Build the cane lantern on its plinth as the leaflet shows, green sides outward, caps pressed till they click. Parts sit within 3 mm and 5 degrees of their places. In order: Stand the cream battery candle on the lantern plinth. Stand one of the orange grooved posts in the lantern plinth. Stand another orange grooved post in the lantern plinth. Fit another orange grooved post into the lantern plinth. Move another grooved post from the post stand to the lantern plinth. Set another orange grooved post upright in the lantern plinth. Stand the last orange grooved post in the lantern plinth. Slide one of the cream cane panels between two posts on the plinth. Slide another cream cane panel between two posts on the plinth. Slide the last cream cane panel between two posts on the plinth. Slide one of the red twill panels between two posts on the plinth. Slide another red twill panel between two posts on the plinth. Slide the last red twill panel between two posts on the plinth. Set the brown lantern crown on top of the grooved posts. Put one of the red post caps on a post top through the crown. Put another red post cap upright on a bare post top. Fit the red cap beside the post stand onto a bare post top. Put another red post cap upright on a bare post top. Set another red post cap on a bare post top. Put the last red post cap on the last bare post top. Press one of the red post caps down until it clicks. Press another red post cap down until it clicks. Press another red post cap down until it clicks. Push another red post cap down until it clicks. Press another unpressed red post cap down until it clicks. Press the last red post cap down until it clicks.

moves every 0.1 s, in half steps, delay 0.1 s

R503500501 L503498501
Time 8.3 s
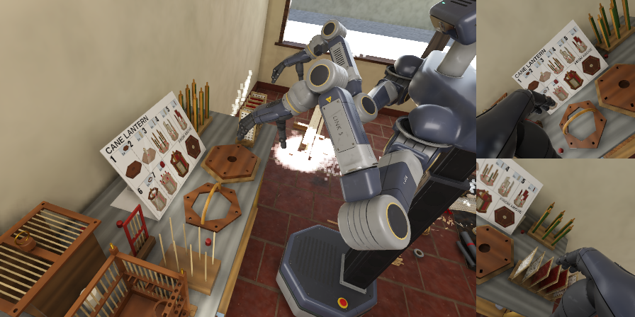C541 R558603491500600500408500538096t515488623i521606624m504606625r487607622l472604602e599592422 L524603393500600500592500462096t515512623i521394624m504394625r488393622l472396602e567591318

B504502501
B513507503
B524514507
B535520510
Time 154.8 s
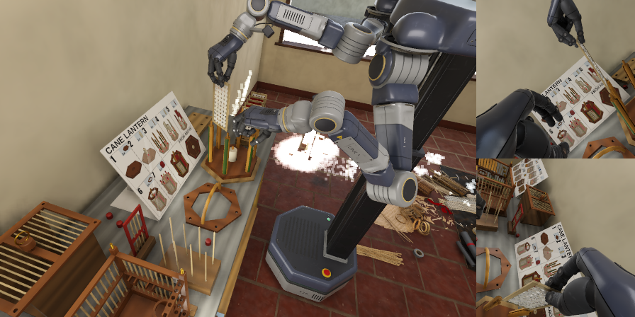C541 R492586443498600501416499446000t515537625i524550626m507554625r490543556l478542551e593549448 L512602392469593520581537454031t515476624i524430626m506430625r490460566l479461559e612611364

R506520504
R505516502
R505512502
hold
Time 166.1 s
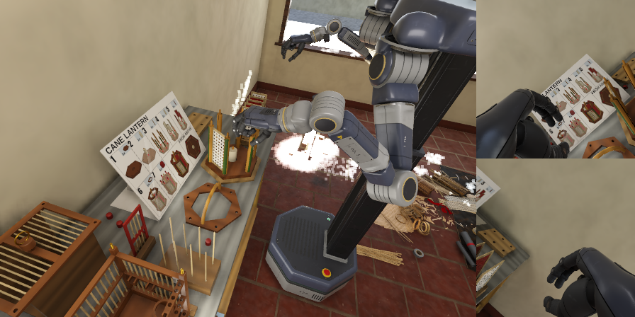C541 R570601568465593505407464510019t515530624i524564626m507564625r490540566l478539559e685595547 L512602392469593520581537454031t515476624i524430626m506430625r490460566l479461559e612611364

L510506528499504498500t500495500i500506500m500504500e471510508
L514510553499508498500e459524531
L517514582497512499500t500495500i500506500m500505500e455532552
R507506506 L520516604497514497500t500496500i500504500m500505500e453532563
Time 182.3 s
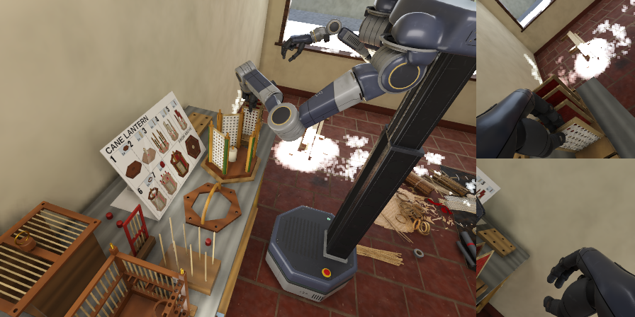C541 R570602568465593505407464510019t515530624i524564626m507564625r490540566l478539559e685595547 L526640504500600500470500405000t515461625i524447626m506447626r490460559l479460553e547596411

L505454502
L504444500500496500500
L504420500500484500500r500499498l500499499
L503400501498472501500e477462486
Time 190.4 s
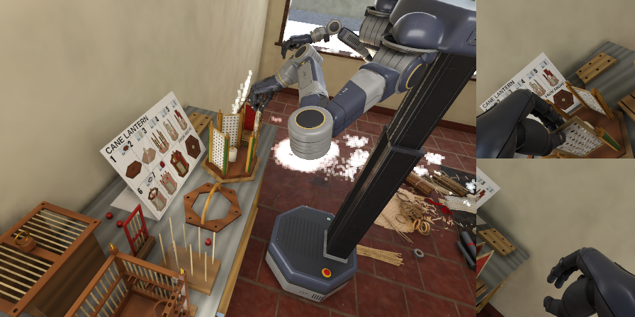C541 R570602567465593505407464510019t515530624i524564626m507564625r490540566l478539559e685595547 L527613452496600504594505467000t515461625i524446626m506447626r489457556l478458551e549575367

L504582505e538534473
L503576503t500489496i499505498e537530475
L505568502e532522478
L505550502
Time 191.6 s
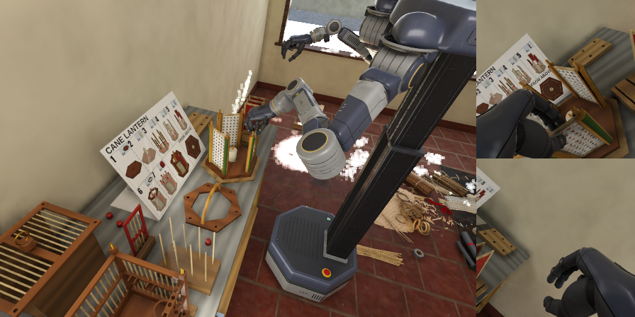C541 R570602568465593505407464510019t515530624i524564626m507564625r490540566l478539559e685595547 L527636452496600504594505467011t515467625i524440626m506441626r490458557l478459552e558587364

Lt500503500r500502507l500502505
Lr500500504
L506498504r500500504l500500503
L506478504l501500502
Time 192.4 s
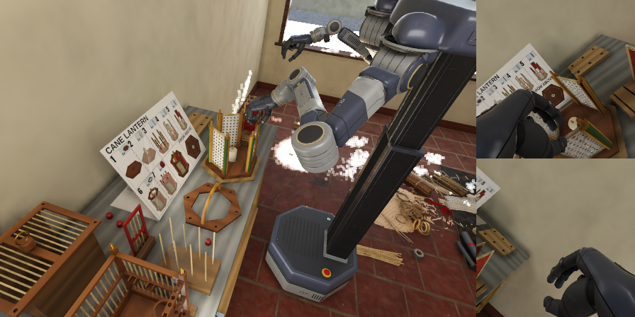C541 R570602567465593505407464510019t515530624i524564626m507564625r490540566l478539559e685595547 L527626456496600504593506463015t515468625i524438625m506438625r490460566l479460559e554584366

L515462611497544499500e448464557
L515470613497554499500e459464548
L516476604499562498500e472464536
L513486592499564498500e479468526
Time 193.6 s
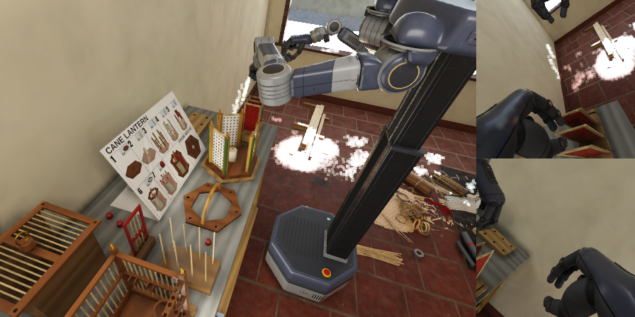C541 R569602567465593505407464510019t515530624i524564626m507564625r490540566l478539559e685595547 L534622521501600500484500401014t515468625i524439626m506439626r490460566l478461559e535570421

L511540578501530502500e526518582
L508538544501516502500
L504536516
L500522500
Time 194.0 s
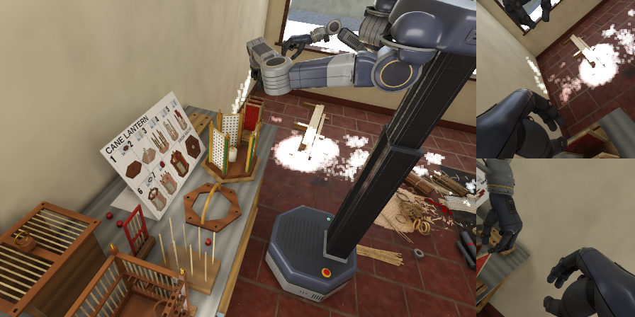C541 R570602568465593505407464510019t515530624i524564626m507564625r490540566l478539559e685595547 L535630533500600500470500405014t515468625i524439626m506439626r490460566l478461559e539573434

L501508497500500500500
hold
hold
L505520502
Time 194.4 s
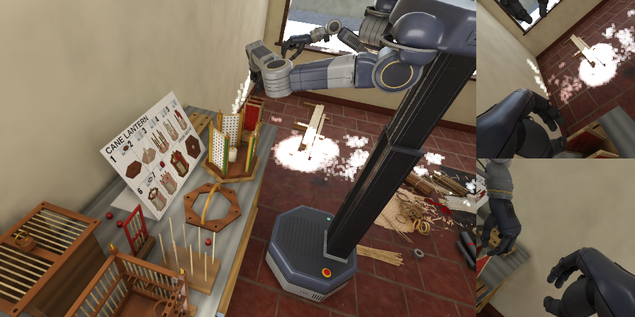C541 R569602567465593505407464509019t515530624i524564626m507564625r490540566l478539559e685595547 L535630532501600500470500405014t515468625i524439626m506439626r490460566l478461559e540573434

L504538500t500495500i500505500m500505500
L504544498t500494500i500506500
L504540498t500494500i500506500m500506500
L506532499t500494500i500506500m500506500
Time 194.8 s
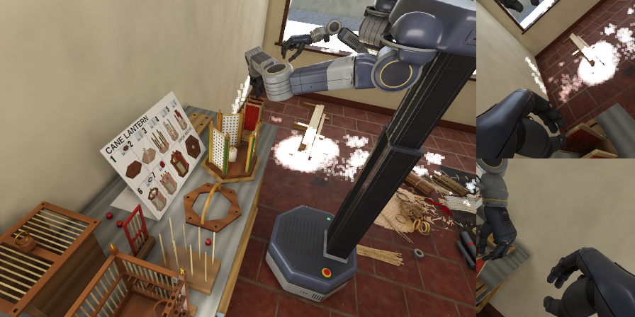C541 R570602568465593505407464510019t515530624i524564626m507564625r490540566l478539559e685595547 L535638533501600500470500405005t515463625i524443626m506443626r490460566l478461559e541577435

L507522501t500494500i500506500m500506500
L504512500t501495498i499502499m500501499
Lt501490495i498503497m499502497r500500497l501500498
Li498503497m499503497
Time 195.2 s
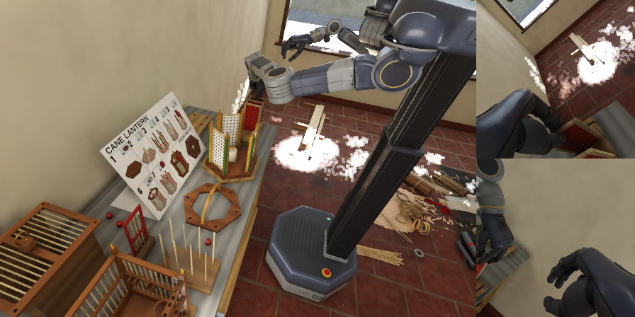C541 R570602567465593505407464510019t515530624i524564626m507564625r490540566l478539559e685595547 L535642532501600500470500405001t515462625i524446627m506446625r490460565l478461559e543579435

Lt501488496i499506497m499506498r500500497l501499497
Li499507498r500500497
Ll501500498
Lt502489497r500500497l500500498
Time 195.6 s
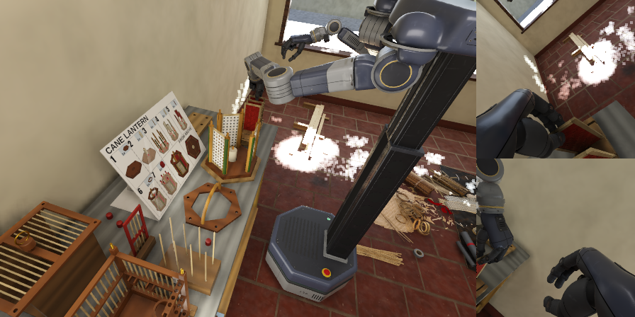C541 R570602568465593505407464510019t515530624i524564626m507564625r490540566l478539559e685595547 L535642533500600500470500405000t514461624i524447626m506446626r490460561l479460556e543579435

hold
Lm500505498r500499497l500500498
hold
L504502498r500499498l500499498
hold
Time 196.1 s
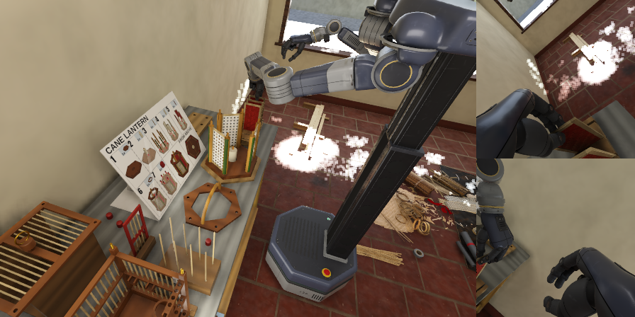C541 R570602568465593505407464510019t515530624i524564626m507564625r490540566l478539559e685595547 L535642532500600500470500405000t515461625i524447626m506446626r490459558l478459552e543579435

L504502498
Lr500499499l500499499
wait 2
L504484500
L504466500
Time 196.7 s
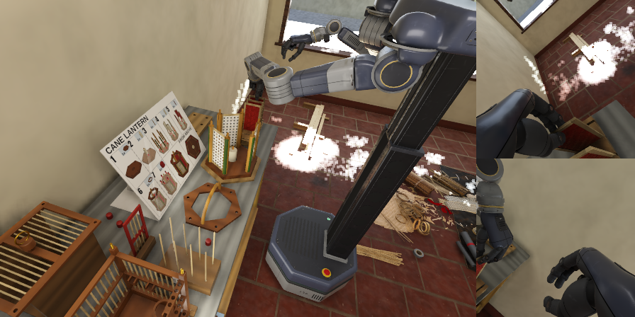C541 R570602568465593505407464510019t515530624i524564626m507564625r490540566l478539559e685595547 L535641532500600500470500405000t515461625i524447626m506446626r490458556l478458551e542579435

L503452501e487478490
L504442500e485470489
L504418500500496500500
L504396500498494501500
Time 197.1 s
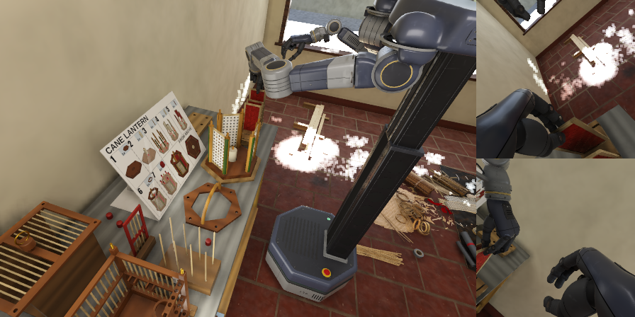C541 R570602568465593505407464510019t515530624i524564626m507564625r490540566l478539559e685595547 L535627532500600501471501404000t515461625i524447626m506446626r490458556l478458551e539571433

L504382500498492501500e482446484
L504378498500490500500e482440484
L502378488500488500500e484444477
L497382473500486500500e483446460
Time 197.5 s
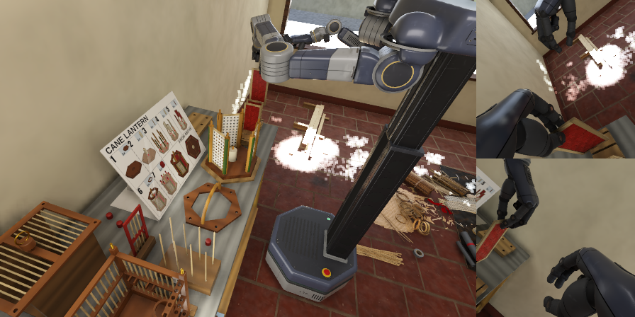C541 R570602568465593505407464510019t515530624i524564626m507564625r490540566l478539559e685595547 L535600531500600501478501402000t515461625i524447626m506446626r490458556l478458551e535557431

L489398444500484500500
L484420416500482500500
L480448396500482500500
L475472385500480500500e491502378
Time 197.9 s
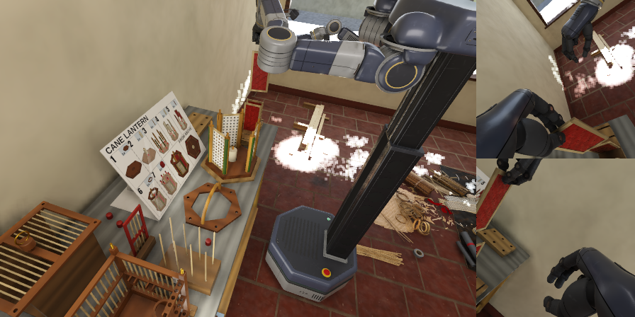C541 R570602568465593505407464510019t515530624i524564626m507564625r490540566l478539559e685595547 L531583517500600501490501401000t515461625i524447626m506446626r490458556l478458551e532549420

L473488381500480500500e502510371
R507504506500500500500 L475496380500480500500e514520368
L475502380498482501500e526526372
L473504379498482501500e536532376
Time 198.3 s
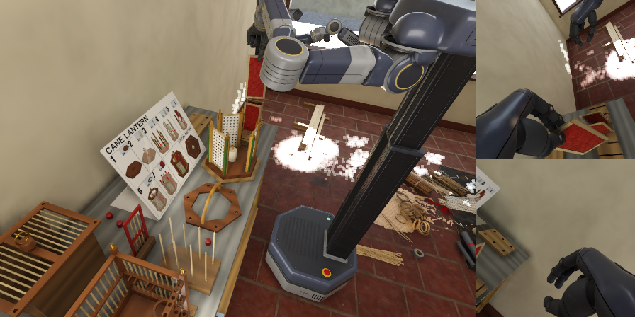C541 R569601567464593505407464509019t515530624i524564626m507564625r490540566l478539559e685595547 L524580487499600502506502400000t515461625i524447626m506446626r490458556l478458551e534549388

L473502379500484500500e546536383
L474502378500486500500e553540395
L475502380500490500500e557540409
R508506503 L474504383499492498500e561538418
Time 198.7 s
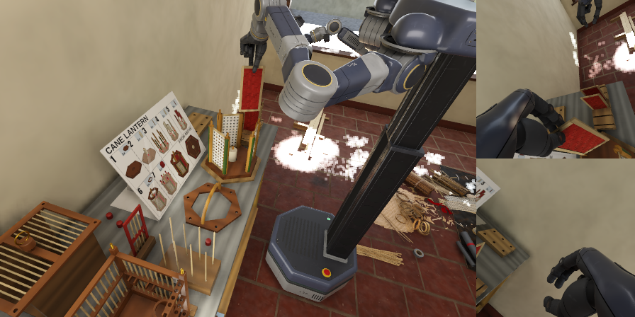C541 R569601568464593505407464509019t515530624i524564626m507564625r490540566l478539559e685595547 L518581460498600503517503402000t515461625i524447626m506446626r490458556l478458551e545554365

L478506396499492498500e557538435
L481508415498494501500e546532454
L488514442e530530474
L493516468e517526488
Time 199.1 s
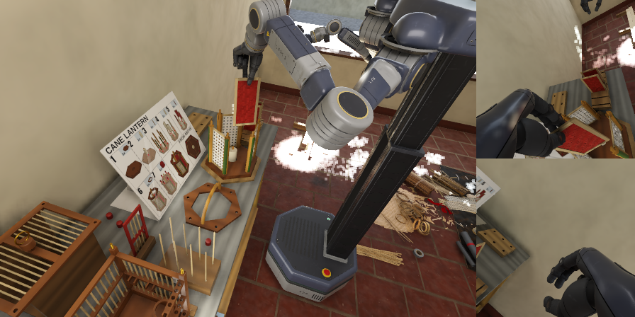C541 R570602567464593505407464509019t515530624i524564626m507564625r490540566l478539559e685595547 L513583440498600502521503402000t515461625i524447626m506446626r490458556l478458551e556559353

L500512489
hold
hold
hold
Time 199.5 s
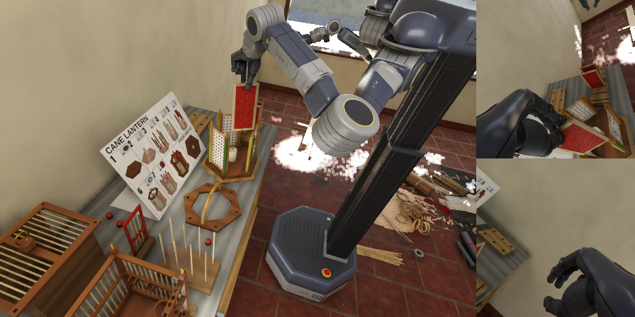C541 R569602568464593505407464509019t515530624i524564626m507564625r490540566l478539559e685595547 L512584438498600502521502402000t515461625i524447626m506446626r490458556l478458551e558560352

L503500503
L503500503500498500500
L503500501501498502500
L502500499501496506500
L503504501i498507498m500506497r500499499
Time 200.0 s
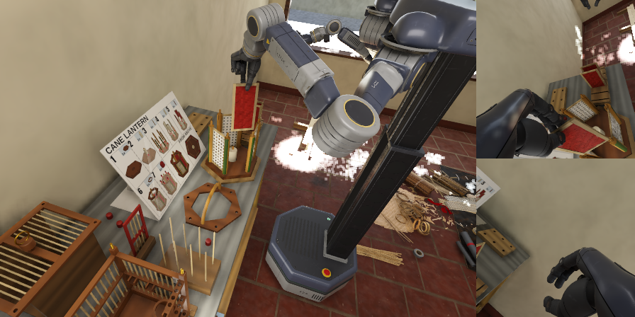C541 R569602567464593505407464509019t515530624i524564626m507564625r490540566l478539559e685595547 L512584438497600502522503403000t515461625i524447626m506446626r490458556l478458551e558560352

L503508503
L505512502
L505516502
L503518503
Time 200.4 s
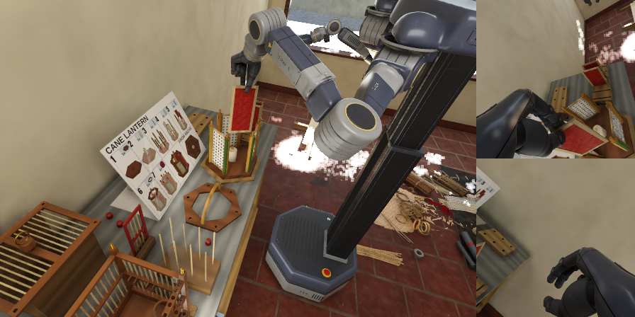C541 R570602567464593505407464509019t515530624i524564626m507564625r490540566l478539559e685595547 L512587438496600502523503403000t515461625i524447626m507446626r490457556l478458551e559562351

L503516503
L503514503
L503512503
hold
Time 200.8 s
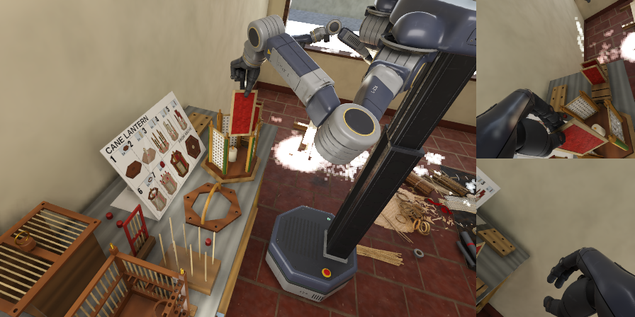C541 R570602567464593505407464509019t515530624i524564626m507564625r490540566l478539559e685595547 L512591438496600502523503403000t515461625i524447626m507446626r490457556l478458551e560564351

L505502502
hold
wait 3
L504498505
hold
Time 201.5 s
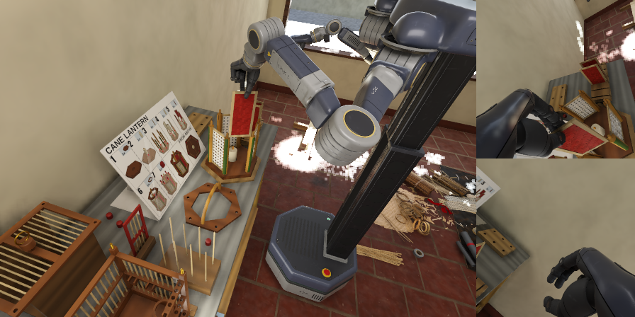C541 R570602567464593505407464509019t515530624i524564626m507564625r490540566l478539559e685595547 L512591438496600502523503403000t515461625i524447626m507446626r490457556l478458551e560565351

L504498505
hold
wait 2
L506500504
L507500506
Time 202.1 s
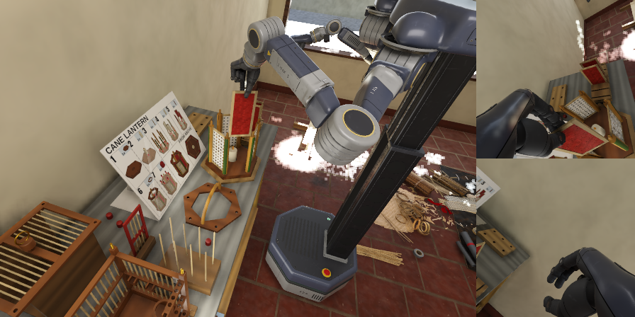C541 R570602567464593505407464509019t515530624i524564626m507564625r490540566l478539559e685595547 L512591438496600502523503403000t515461625i524447626m507446626r490457556l478458551e560565351

L507500506
hold
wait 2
L505500502
L508500503
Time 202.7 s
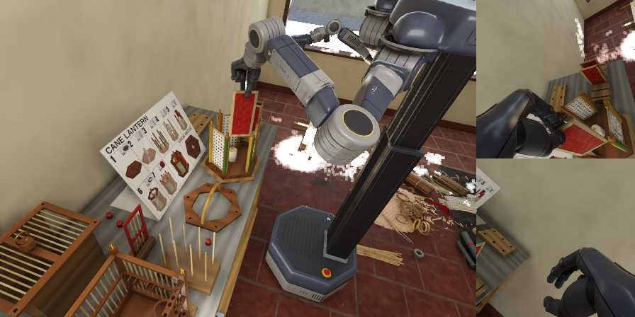C541 R570602567464593505407464509019t515530624i524564626m507564625r490540566l478539559e685595547 L513591438496600502523503403000t515461625i524447626m507446626r490457556l478458551e560565351

L508502503
L505504502
L503506503
L503506503
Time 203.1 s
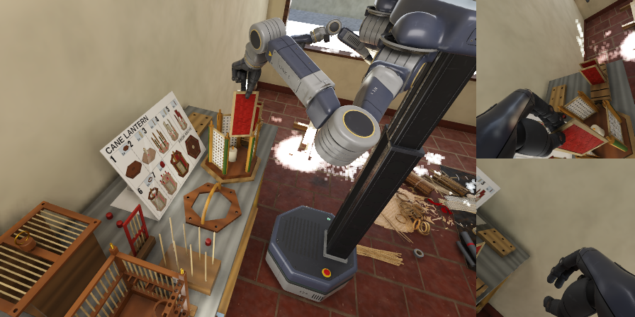C541 R570602567464593505407464509019t515530624i524564626m507564625r490540566l478539559e685595547 L513592438496600502523503403000t515461625i524447626m507446626r490457556l478458551e560565351

hold
hold
hold
L503526501502500499500e503518503
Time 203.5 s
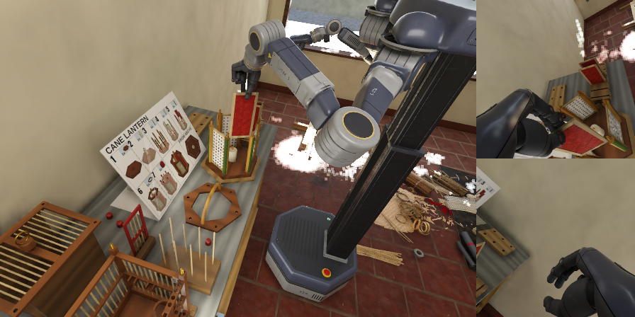C541 R570602567464593505407464509019t515530624i524564626m507564625r490540566l478539559e685595547 L513592438496600502523503403000t515461625i524447626m507446626r490457556l478458551e560566351

L500554500503498497500
L500572500
L500578500t503489497m499506497
L503582501e517550508
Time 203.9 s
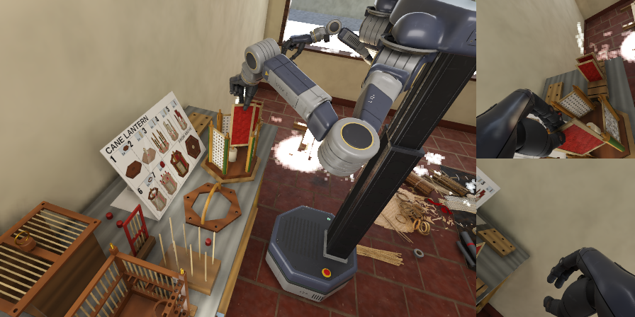C541 R569602567464593505407464509019t515530624i524564626m507564625r490540566l478539559e685595547 L512607438497600504524504403000t515461625i524447626m507446626r490457556l478458551e564574351

L505582502e515546511
L505582502e516546513
L505582502e515546515
L503576503e512542517
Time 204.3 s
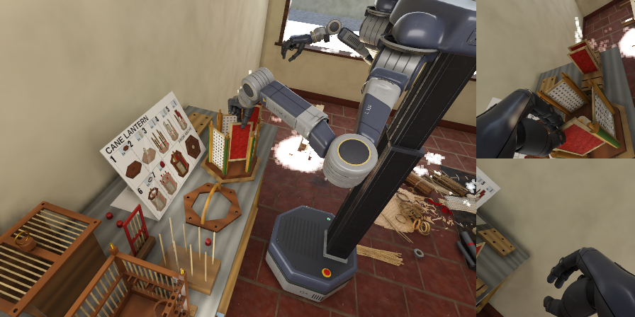C541 R570602567464593505407464509019t515530624i524564626m507564625r490540566l478539559e685595547 L512623438497600504524504403000t515461625i524447626m506447626r490457556l478458551e568581352

L503566503e507534517
L505548502e504524514
L505530502t501492498i499505498m500504498e498514512
L505516502500500500500t500497499i500502499m500502499
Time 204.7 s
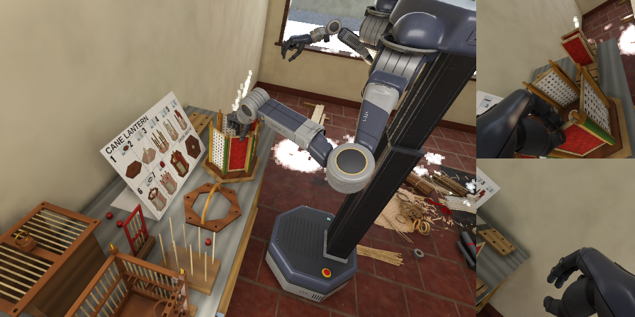C541 R570602567464593505407464509019t515530624i524564626m507564625r490540566l478539559e685595547 L512635438497600504524504403000t515461625i524447626m506447626r490457556l478458551e571588354

L505506502t500501500i500499500m500499500
Lt500502500i500497500m500498500
L503502503t500503500i500496500m500496500
Lt500504500i499495500m500495500
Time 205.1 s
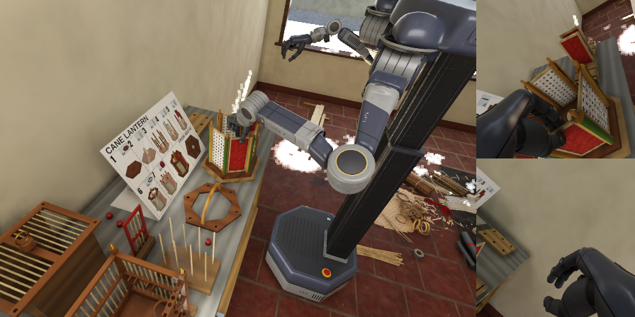C541 R570602567464593505407464509019t515530624i524564626m507564625r490540566l478539559e685595547 L512637438497600504524504403004t515464625i524444626m507444626r490457556l478458551e572589354

Lt500507500i499491500m500492500r500502504l501502503
L505500502t500505499r500501504l500501503
Li500496499r500502507l501502505
Lr500500504l500501503
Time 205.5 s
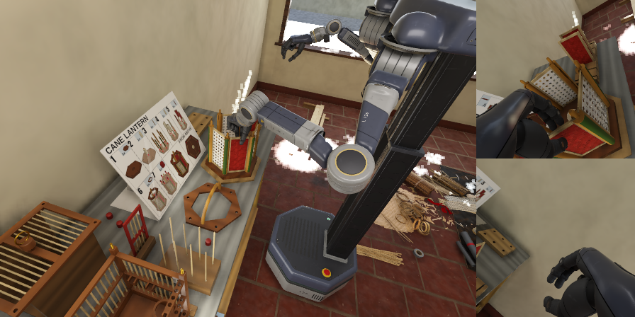C541 R570602567464593505407464509019t515530624i524564626m507564625r490540566l478539559e685595547 L512637438497600504524504403018t515470625i523436626m507437626r490459560l478460555e572589354

Lr500500503l500500503
L505484502r500500502l500500502
L505462502t500498500m500502499r500501503l501501503
L509448522498502501500t501497499l501501502
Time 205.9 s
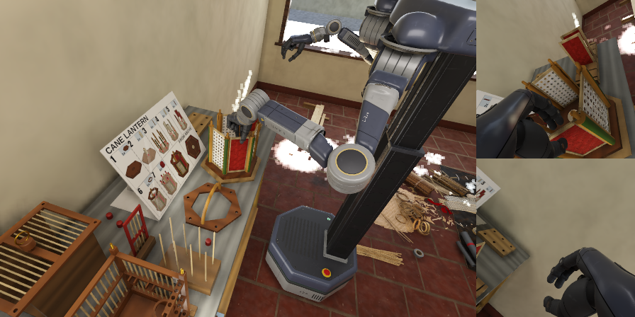C541 R569602567464593505407464509019t515530624i524564626m507564625r490540566l478539559e685595547 L512633438497600504524504403018t515470624i523436625m507437626r490459565l478461558e571587353

L515446550500504500500t500499500
L523456584499508498500t500498500e433478537
L529472609497514499500t500495499i500502499m499502499r500500498l500500499e420478558
L533482623498520501500t501492498i500503499m499503499r500500497l501500497e420486577
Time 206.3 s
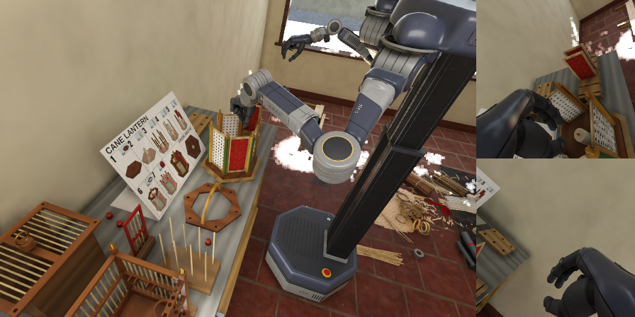C541 R570602567464593505407464509019t515530624i524564626m507564625r490540566l478539559e685595547 L515624451498600504519504402015t515468624i523437625m507438625r490460566l479461559e562583357

L532488627498524501500t500501501i500502501m500500501r500500501l500500501e425490589
L534494627497530499500t500501500i500499500m500499500r500500501l500500501e432492601
L536498626497532499500t500505501i500499501m500499501r500500502l500500502e442492609
L536504626498532501500i501500500e454494613
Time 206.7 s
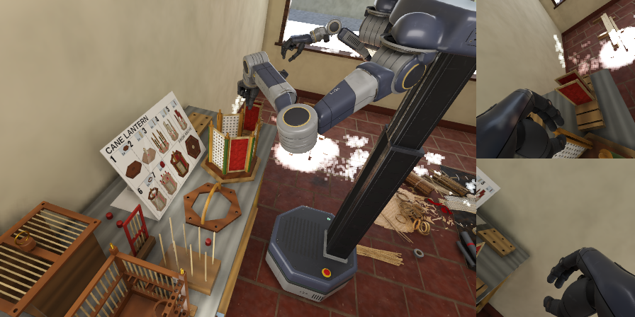C541 R569602568464593505407464509019t515530624i524564626m507564625r490540566l478539559e685595547 L521621478499600502499502400011t515465624i523438625m506439625r490460565l479461559e545579376

L534510627500532500500e468498618
L533514625500528500500i500501500e481500619
L535520622500522500500e494502618
L531522609500516500500e505506604
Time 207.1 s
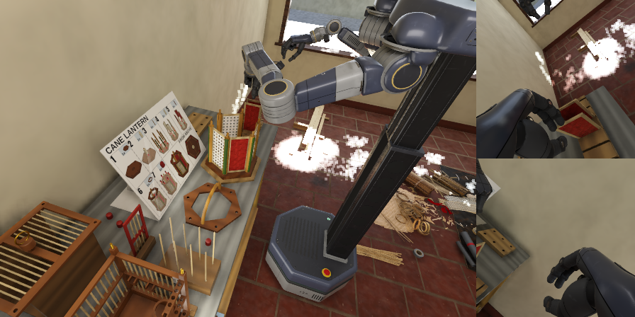C541 R569602568465593505407464509019t515530624i524564626m507564625r490540566l478539559e685595547 L529624509500600500476500403014t515468624i524438625m506439625r490460566l479461560e536576410

L526522591500510500500e513506586
L519524559501506502500e512508554
L510528528
L505524507
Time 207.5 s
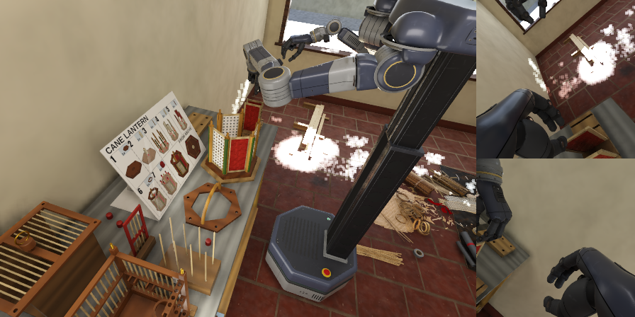C541 R570602568464593505407464510019t515530624i524564626m507564625r490540566l478539559e685595547 L532628523500600500470500405014t515468624i524439625m506439625r490460566l479461560e537575424

hold
hold
hold
L505518502
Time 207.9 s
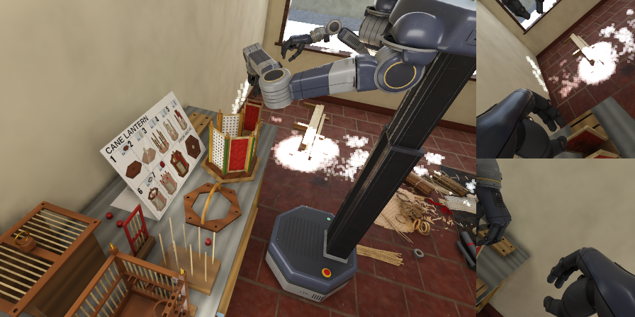C541 R569602567464593505407464509019t515530624i524564626m507564625r490540566l478539559e685595547 L532630523500600500471500404014t515468624i524439625m506439625r490460566l479461560e538577424

L505536502t500497500i500504500m500504500
L504544500t500496500i500505500m500505500
L503542501t500496500i500505500m500505500
L503532501t500496500i500505500m500505500
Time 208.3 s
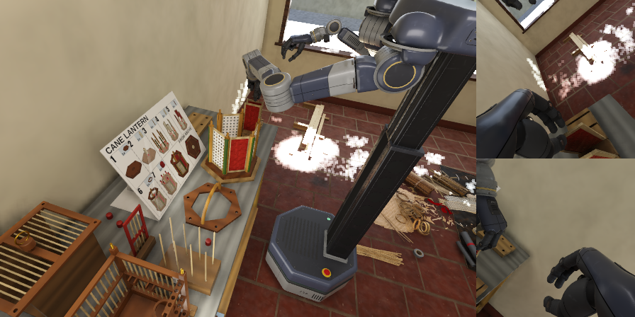C541 R570602568464593505407464509019t515530624i524564626m507564625r490540566l478539559e685595547 L532638523500600500470500404007t515465624i524442625m506443625r490460566l479461560e540580425

L504522498t500496500i500505500m500505500
L504510500t500496500i500505500m500505500
L504504500t500498499i500501499m500501499
Lt500493497i499502498m500502497r500500498l500499498
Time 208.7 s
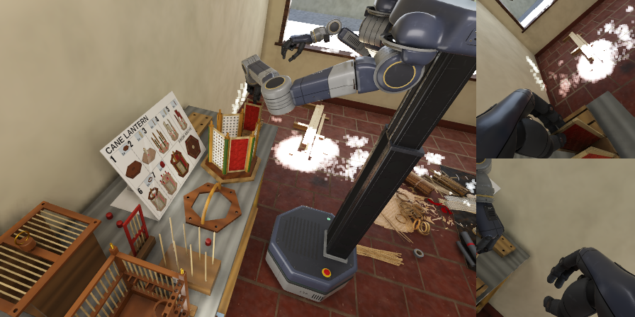C541 R570602567464593505407464509019t515530624i524564626m507564625r490540566l478539559e685595547 L532642523500600500470500404001t515463625i524447626m506447626r490460566l479461560e541583425

Lt501491496i499502498m500503497r500500497l501500497
Lt501491497i499504499l501500497
Lt501493498r500500497l501500497
Lr500500497
